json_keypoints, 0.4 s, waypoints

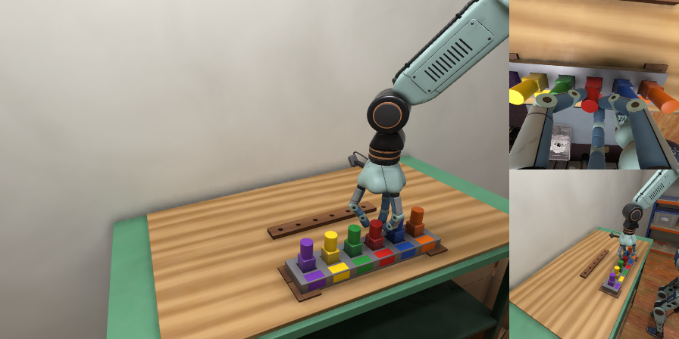R 374 330 956, 0 0 -100, -42 -91 0, 22, tips 0 -21 146, 5 13 142, -13 18 146. Base. Camera -117 758 1376, 87 -27 -42, -32 -94 -6
{"arm": {"points": [374.1, 329.8, 1075.7, 382.9, 349.2, 955.7, 365.3, 310.9, 955.6], "thumb": [0.0, -21.1, 146.0], "index": [4.9, 13.1, 141.7], "middle": [-13.2, 17.6, 145.7]}, "base": [0.0, 0.0, 0.000]}

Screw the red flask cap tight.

{"arm": {"points": [373.4, 330.0, 1109.2, 388.4, 362.9, 989.3, 358.6, 297.7, 989.1], "thumb": [0.0, -33.9, 146.1], "index": [28.9, 16.9, 146.6], "middle": [-28.8, 17.0, 146.4]}, "base": [0.0, 0.1, 0.000]}
